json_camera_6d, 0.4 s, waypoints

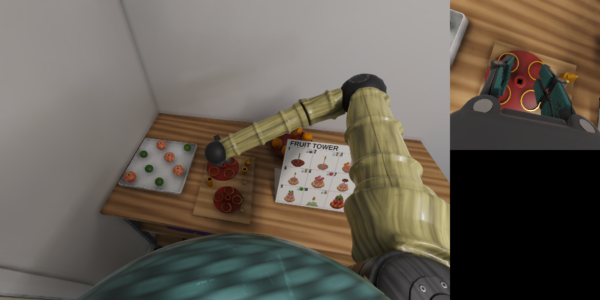R -10 33 927, 9 10 99, 99 12 -10, 48. Base. Head -13 50. Camera 818, 0 -65 -76
{"arm": {"position": [-0.010, 0.033, 0.927], "rotation": [0.129, -0.988, 0.087, 0.987, 0.120, -0.104], "gripper": 0.048}, "base": [0.000, 0.000, 0.000], "head": [-0.220, 0.867]}

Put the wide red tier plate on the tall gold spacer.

{"arm": {"position": [-0.011, 0.060, 0.958], "rotation": [0.129, -0.988, 0.088, 0.987, 0.120, -0.103], "gripper": 0.048}, "base": [0.000, 0.000, 0.000], "head": [-0.219, 0.867]}
